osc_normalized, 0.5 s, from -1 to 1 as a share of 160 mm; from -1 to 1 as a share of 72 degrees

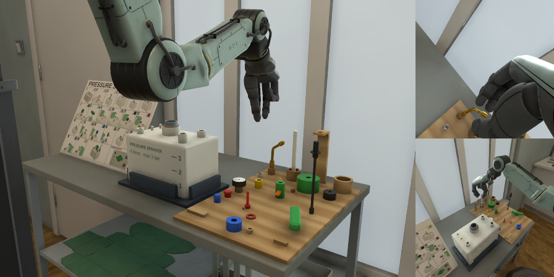R 368 539 206, 8 -1 -100, 30 95 2, 22, tips 19 35 148, 30 75 149, 8 77 150, -13 49 79. Base. Camera 301 -458 385, -7 97 -24, 100 7 -1

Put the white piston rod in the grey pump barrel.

[0.401, 0.039, -0.073, -0.001, 0.036, 0.002, 0.63, 0.001, 0.007, 0.003, 0.000, 0.002, 0.003, 0.000, -0.001, 0.003, 0.000, -0.003, -0.003, 0.000, 0.000, 0.000]
